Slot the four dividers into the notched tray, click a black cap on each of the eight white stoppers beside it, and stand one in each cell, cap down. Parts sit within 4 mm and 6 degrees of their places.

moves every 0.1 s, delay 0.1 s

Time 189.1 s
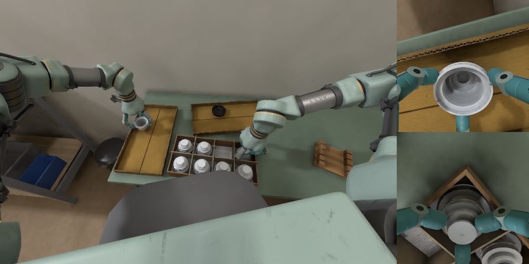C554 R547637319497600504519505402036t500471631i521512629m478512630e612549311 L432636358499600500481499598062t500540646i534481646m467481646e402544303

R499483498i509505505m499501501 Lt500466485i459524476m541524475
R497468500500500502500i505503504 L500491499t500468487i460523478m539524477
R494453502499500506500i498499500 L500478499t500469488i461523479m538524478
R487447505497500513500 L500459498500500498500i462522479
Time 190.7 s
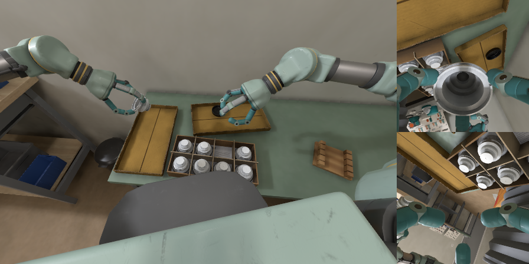C554 R519592331423562487518502402044t500470632i526515633m474515633e623549300 L445592346568572513482500598061t500539646i533480646m467480646e371543276

R468463514494500531500 L517465478507500466500
R468463513494500530500 L518466478506500466500
R468464513493500530500 L518466479506500465500i463521481
R464467511494500528500 L523467481506500467500
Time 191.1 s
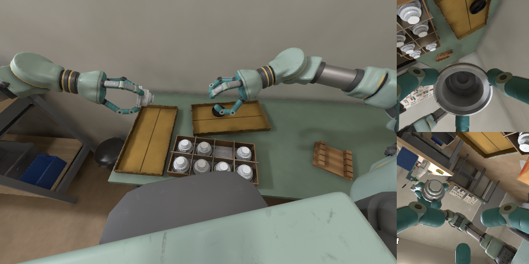C554 R507578336405528483518501402044t500470632i526515633m474515633e619560305 L452579338592536517482500598061t500539646i533480646m467480646e364557265

R456472506495500524500 L532470485506500469500
R455480501496500517500 L538476491505500476500
R459488497 L540485497
R472494496 L532493500501500493500
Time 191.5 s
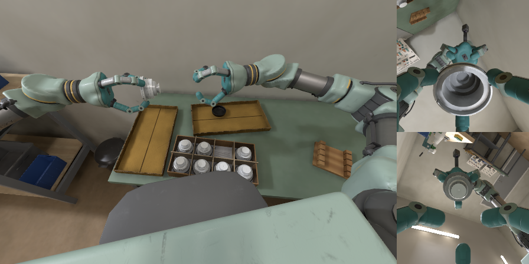C554 R493569339402502482518500402044t500470632i526515633m474515633e610569312 L462569334598504518482500598061t500539646i533480646m467480646e366569266

R484497496 L520497500
hold
hold
hold
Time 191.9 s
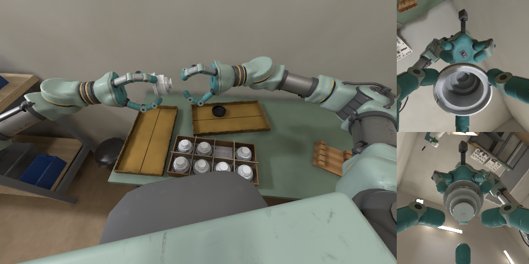C554 R487568338402500482518499402044t500470632i526515633m474515633e607570314 L469568334598500518482500598061t500539646i533480646m467480646e367570268

R500499498
R499499498
R490499496501501499500
R480499494501501498500e487494511
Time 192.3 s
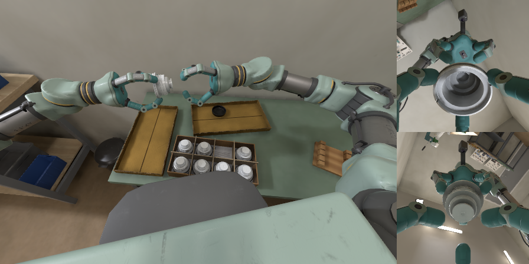C554 R487568338402500482518499402044t500470632i526515633m474515633e607570314 L469568334598500518482500598061t500539646i533480646m467480646e367570268

R475499493e483492514
R476499494e483495513
R483499495
hold
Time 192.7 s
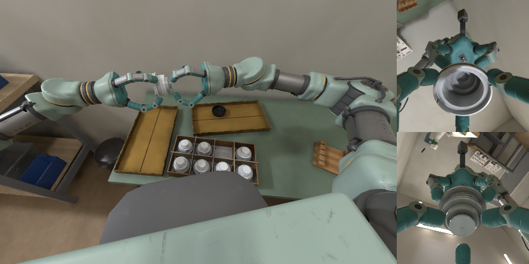C554 R479568336402502483517500402044t500470632i526515633m474515633e602568318 L469568334598500518482500598061t500539646i533480646m467480646e367570268

hold
hold
hold
hold
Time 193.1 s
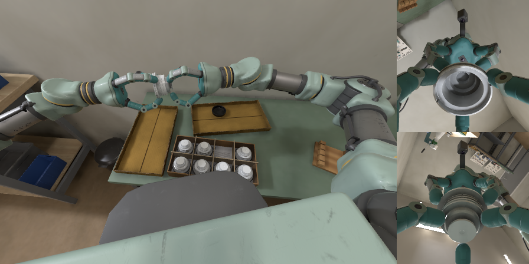C554 R478568336402502483517500401044t500470632i526515633m474515633e601568319 L469568334598500518482500598061t500539646i533480646m467480646e367570268

hold
hold
R501499499
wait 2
Rt500506500i493495500m507496500
Rt500509500i490494500m510494500
Rt500506501
Rt500503500
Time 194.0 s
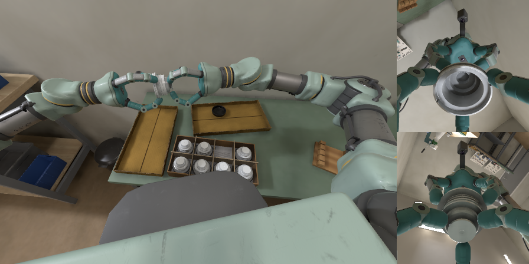C554 R478568336402502483517500401033t500475632i521512633m479512633e601568318 L469568334598500518482500598061t500539646i533480646m467480646e367570268

Rt500501498i495497496m505497496
Li462521480m536524480
Rt500504498i494497497m506497497
Ri495497498
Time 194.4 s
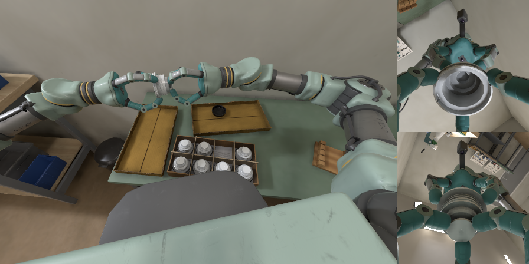C554 R478568336402502483517500401026t500477632i517510632m482510632e601568318 L469568335598500519481500598061t500539646i533480646m467481646e367570268

Ri494497498m506497498
Rt500504498i494496497m507496497
Rt500505497i493495496m508495496
Rt500506497m508495495
Ri492495495m509495495 Lt500477493i470517487m529518487
Rt500507496i491494494m510495494 Lt500492498i489506497m511507497
Rm510494494 Lt500501500i501500500m499500500
Ri490493494 Lt500502500i501499500m498499500
Rt500508496i489493493m511493493 Lt500502500i502498500m498499500
Rt500508495m512493492 Lt500503500i503498500m497498500
Rt500509495i488493492 Lt500507500i507496500m493496500
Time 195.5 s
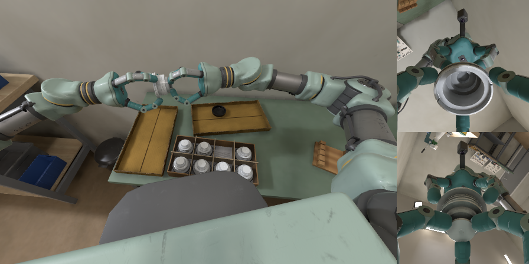C554 R478568336402502483517500401024t500478632i516509632m483509632e601568318 L469568334598500518482500598068t500543646i536479646m465479646e367570268

Ri488492492m513492492 Li506497500
Rt500510494i487492491m513492491 Lt500503500
Ri486492491m514491491
R503498499t500511494i485491490m514491490 L499499498t500500501i500500501
